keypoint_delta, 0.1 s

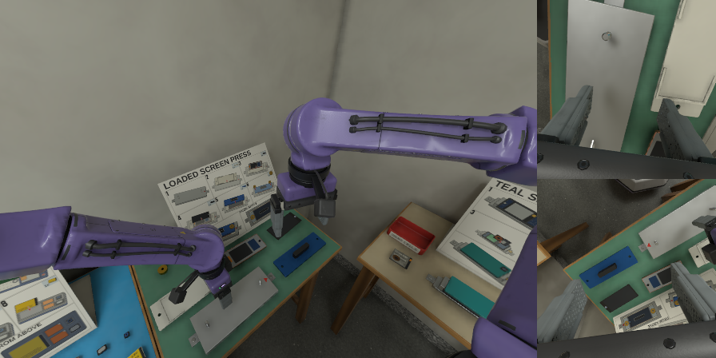R 67 340 287, 0 100 0, -95 0 -30, 94. L -137 591 260, 0 100 1, -65 -1 76, 72. Base. Camera 670, 0 62 79, 100 0 0

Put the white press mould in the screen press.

R500500500 L494500501497500504503500497 B500500500
